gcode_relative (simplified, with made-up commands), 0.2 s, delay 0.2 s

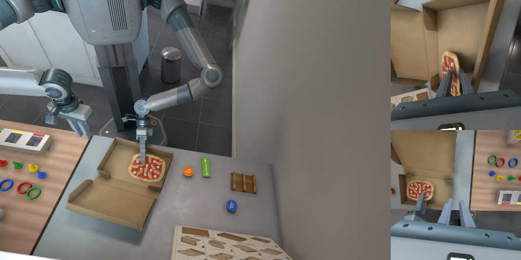R 512 -180 1052, 0 0 -100, -56 -83 0, 22. L 561 22 837, 59 -18 -79, -75 23 -62, 24. Base. Camera 1060 -5 1757, -52 29 -80, 34 93 12

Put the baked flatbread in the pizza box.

T2 G91 G1 X-4.0 Y0.1 Z7.2 A0.6 B2.1 C-0.2 S31.4
